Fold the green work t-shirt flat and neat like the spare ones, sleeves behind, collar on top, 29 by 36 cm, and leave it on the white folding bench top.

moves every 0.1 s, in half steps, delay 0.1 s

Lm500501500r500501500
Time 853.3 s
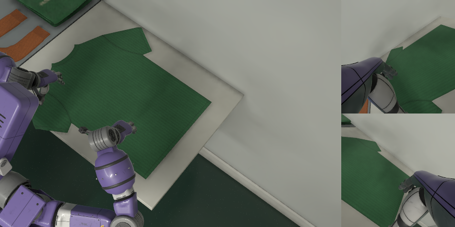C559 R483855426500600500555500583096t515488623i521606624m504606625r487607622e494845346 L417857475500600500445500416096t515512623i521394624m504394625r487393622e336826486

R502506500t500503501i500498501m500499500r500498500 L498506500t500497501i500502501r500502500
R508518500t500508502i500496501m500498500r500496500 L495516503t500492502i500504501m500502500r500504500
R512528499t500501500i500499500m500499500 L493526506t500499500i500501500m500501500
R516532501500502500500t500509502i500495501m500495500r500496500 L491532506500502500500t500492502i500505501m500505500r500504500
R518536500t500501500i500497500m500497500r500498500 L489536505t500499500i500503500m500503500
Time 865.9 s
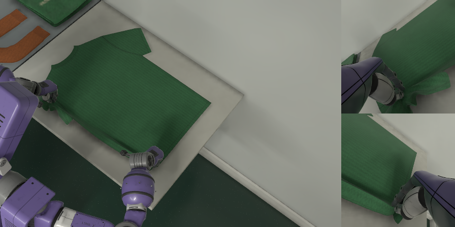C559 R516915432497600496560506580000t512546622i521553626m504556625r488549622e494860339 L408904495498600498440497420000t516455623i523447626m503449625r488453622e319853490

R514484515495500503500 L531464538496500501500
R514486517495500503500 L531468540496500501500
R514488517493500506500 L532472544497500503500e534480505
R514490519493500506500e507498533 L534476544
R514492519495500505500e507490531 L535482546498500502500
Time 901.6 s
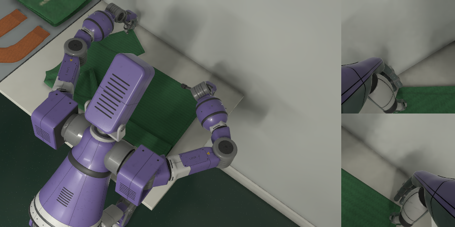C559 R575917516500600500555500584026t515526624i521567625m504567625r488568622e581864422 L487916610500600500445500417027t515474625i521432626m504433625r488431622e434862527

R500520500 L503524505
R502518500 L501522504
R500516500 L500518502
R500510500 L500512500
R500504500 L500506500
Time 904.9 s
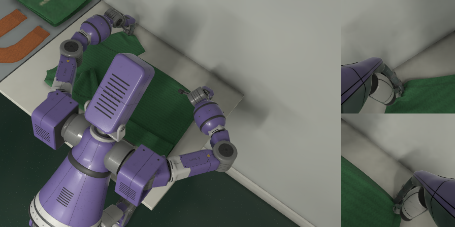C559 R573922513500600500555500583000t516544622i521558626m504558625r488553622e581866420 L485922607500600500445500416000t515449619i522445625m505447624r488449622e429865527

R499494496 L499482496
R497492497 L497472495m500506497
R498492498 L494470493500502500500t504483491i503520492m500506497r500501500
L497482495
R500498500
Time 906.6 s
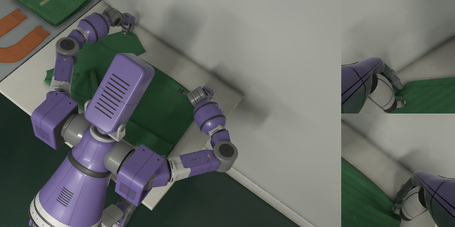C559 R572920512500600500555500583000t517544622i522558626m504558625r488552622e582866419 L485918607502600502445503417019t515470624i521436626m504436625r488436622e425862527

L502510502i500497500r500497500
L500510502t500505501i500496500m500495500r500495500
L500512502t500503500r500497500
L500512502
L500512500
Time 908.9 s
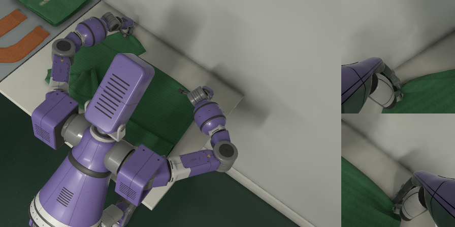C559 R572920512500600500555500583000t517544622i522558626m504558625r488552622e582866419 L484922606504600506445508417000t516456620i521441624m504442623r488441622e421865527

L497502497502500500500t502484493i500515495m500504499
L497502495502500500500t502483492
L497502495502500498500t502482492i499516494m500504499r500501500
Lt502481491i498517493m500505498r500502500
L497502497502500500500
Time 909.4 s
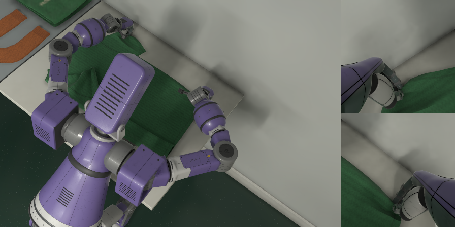C559 R572920512500600500555500583000t517544622i522558626m504558625r488552622e582866419 L484922605505600508445510417000t517455621i522441625m504444623r488445622e418864527

Lt502481491i499518493
Lm501505499
Li499519493r500501500
Lt501480490
Lt501479490i497519492m500505498r500502500
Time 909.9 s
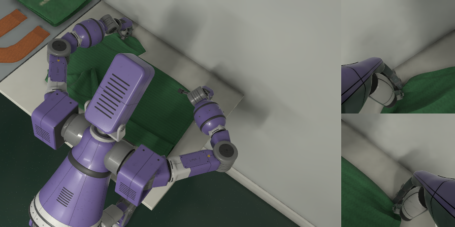C559 R572920512500600500555500583000t517544622i522558626m504558625r488552622e582866419 L483922604506599509445511417000t517455621i522442626m504446623r488447622e416864526

Li498520492
hold
Lt502478489
Lr500501500
L500502500m501505498
L500494500
L500484500
L500472502498500500500
L500470500496500501500i499521491
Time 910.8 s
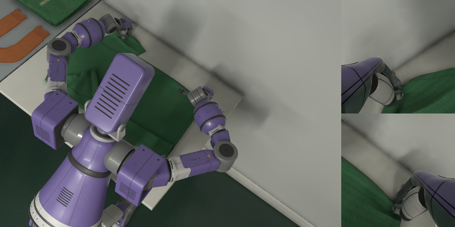C559 R572920512500600500555500583000t517544622i522558626m504558625r488552622e582866419 L483921604505599509445510417000t516455622i521441626m505447624r488449622e416864527

L500480500
Lm500506497
hold
Li495520492
Lr500501500
R500496500 L500490500t502478489
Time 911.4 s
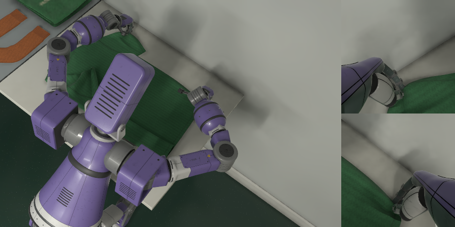C559 R572920512500600500555500583000t517544622i522558626m504558625r488552622e582866419 L483917604505600507445509417000t517455622i526443626m504447623r488449622e417862527

R500488498 L500462502500502500500
R497480495502500498500 L497434497502502500500t502477489
R494478491 L488424484502502500500e468462495
R492478490503500497500 L479422470502502500500t502477488e453460492
R491478488 L473424461500504500500i494520491m500507497r500501500e444466486
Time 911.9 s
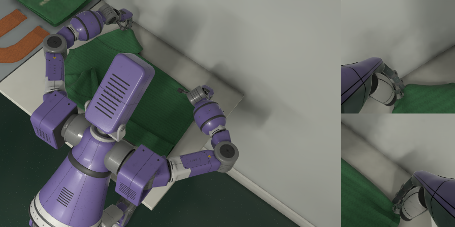C559 R572917511501600501555499583000t517544622i522558626m504558625r488552622e582864418 L482904603505600508444510418000t517454622i526443626m504447624r488450622e414857526

R491480486 L470426455500504498500e444472486
R490482484502500500500 L467430452500504498500i492517492e441474482
R490482484503500497500 L464434448502504500500i491514494
R488482482503500497500 L461436443502504500500
R488484480503500497500 L459440441502504498500i496517492
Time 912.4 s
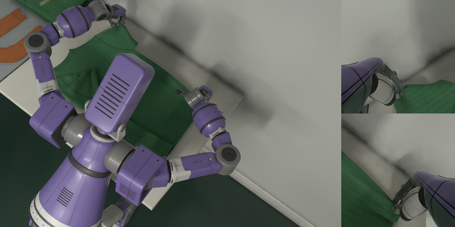C559 R569912507503600504555495583000t517544622i522558626m504558625r488552622e583863415 L474886590507599510441512420000t513452621i524446625m503446624r488451622e399850522

R486488481503500497500 L458450440500506498500i496518492
R487490478503500497500 L456458438500506498500i494517492
R485490479504500499500 L453466434500506500500i492513494
R485492477504500499500 L453476433502506500500
R485496479503500497500 L453486433502506498500
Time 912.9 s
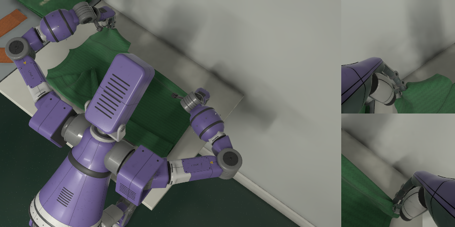C559 R566909502505600508555491583000t517544622i522558626m504558625r488552622e584862410 L463875575508599511438514423000t515451621i527449625m503446625r488451622e383850514

R485498479503500497500 L453498433500506498500
R485502479503500497500 L455508434500506498500
R487504476503500497500e502500481 L455518434
R487508478503500497500e502498483 L455528434500504498500
R488508482 L461528445500504498500
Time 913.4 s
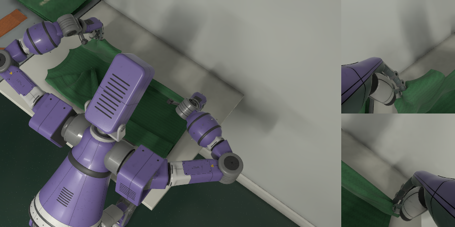C559 R562908497507599511555487582000t517544622i522558626m504558625r488552622e585862406 L451876558511599513435517426000t515451621i527449625m503446625r488451622e368854501

R492506490502500500500 L477520468500504500500
hold
hold
hold
hold
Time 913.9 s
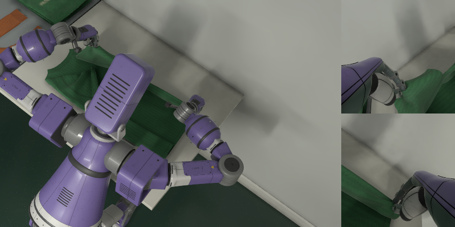C559 R561909495508599512555485582000t517544622i522558626m504558625r488552622e585862404 L447879552511599513434517427000t515451621i527449625m503446625r488451622e362857494

hold
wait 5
L506498509505500495500
L512496516508498492500
L513498524512496489500
L516498527516496488500
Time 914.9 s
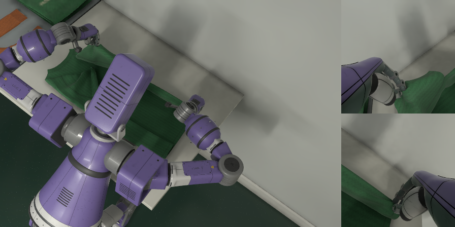C559 R561909495508599512555485582000t517544622i522558626m504558625r488552622e585862404 L449878554515598517435522427000t515451621i527449625m503446625r488451622e362857494

L519500533517496486500
L522500534519498486500
L522502536521496483500
L522502536521496483500
L522504536520496481500
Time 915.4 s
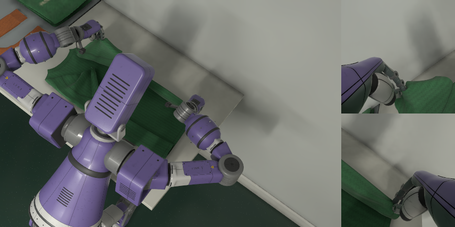C559 R561909495508599512555485582000t517544622i522558626m504558625r488552622e585862404 L455878563526591533442542430000t515451621i527449625m503446625r488451622e363857495

L520506537521496483500
L519510533521496483500
L521510530519496484500
L519510529519496484500
L516512527517496486500
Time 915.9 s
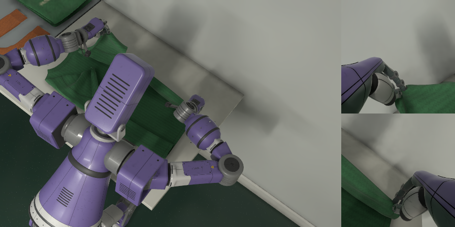C559 R561909495508599512555485582000t517544622i522558626m504558625r488552622e585862404 L461880573537579548451561437000t515451621i527449625m503446625r488451622e365858497

L513510524516496488500
L512508518512498491500
L506504511
hold
hold
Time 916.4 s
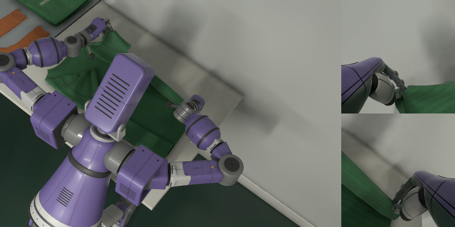C559 R561909495508599512555485582000t517544622i522558626m504558625r488552622e585862404 L464882578542571557457570443000t515451621i527449625m503446625r488451622e367859500

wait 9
R500502498 L494496493502500498500
R499504496500500498500 L488492482503500497500
R497504497502500498500 L481492469503500497500
R497504495 L475494462503500497500
R497506495 L468500458503500495500
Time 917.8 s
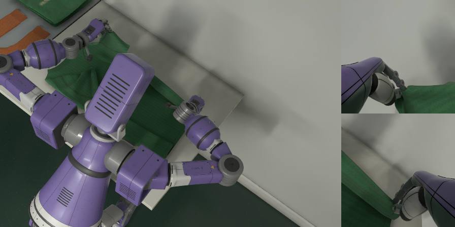C559 R561910494509599513555484582000t517544622i522558626m504558625r488552622e585863404 L461880574543569558458572444000t515451621i527449625m503446625r488451622e365859497

R497506495e500500498 L465508452505500497500e466514448
R497506495502500500500e499502496 L465520450503500497500
R496506493 L464526448503500497500
R496506493502500500500 L464538446503500497500
R494508493 L464544446503502497500
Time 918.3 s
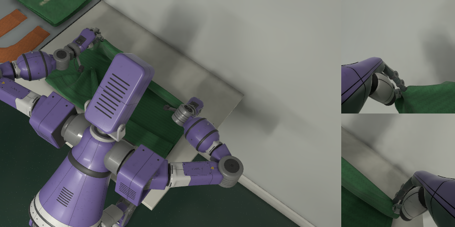C559 R560911493509599514555483582000t517544622i522558626m504558625r488552622e585863403 L453883562544566561461575447000t515451621i527449625m503446625r488451622e357861484

R494508493502500498500 L464550448
R494508493 L462552449
R497506495 L465554450500500500500e486544425
R497506495 L467556452
R497506495502500500500 L472552457
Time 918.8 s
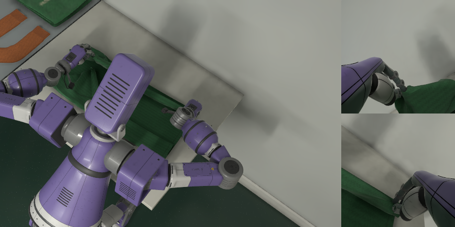C559 R559913491510598515554482582000t517544622i522558626m504558625r488552622e585865402 L445894550546564562462577449000t515451621i527449625m503446625r488451622e351869466

R497506495 L475548462
R497506495 L479540470
R497504497 L485530477
L491518488
hold
